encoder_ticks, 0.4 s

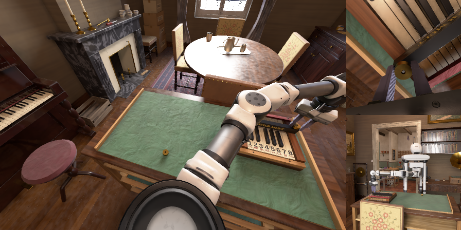R joints 35 97 92 48 83 94 141, 596 -583 108, 0 0 -100, 69 72 0, 27. Torso joints 622. Base. Head -1 47. Camera 249 -1 572, 68 -1 -74, -2 -100 0
2442,3155,3094,2591,2997,3113,3658,27,622,0,0,2048,2037,2588

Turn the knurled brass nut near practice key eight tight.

2444,3153,3092,2590,3000,3114,3798,19,622,0,0,2048,2038,2587
